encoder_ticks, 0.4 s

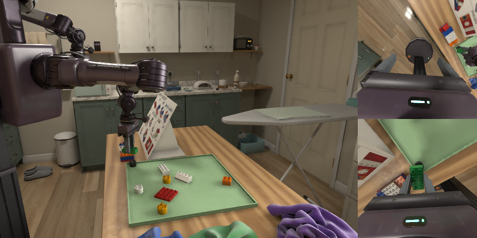R joints 85 73 -101 132 -79 -12 43, 321 -267 87, 0 0 -100, -97 -25 0, 30. L joints 163 19 -128 119 -48 55 -172, 370 66 370, 0 0 -100, 0 -100 0, 110. Torso joints 741. Base. Camera -440 -956 497, 84 48 -27, 49 -87 -1
3016,2883,896,3552,1151,1913,2539,30,3904,2262,590,3401,1504,2678,88,110,741,0,0,2048

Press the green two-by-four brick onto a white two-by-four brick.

3153,2658,762,3450,1219,1977,2456,22,3904,2263,591,3402,1504,2678,89,110,741,0,0,2048
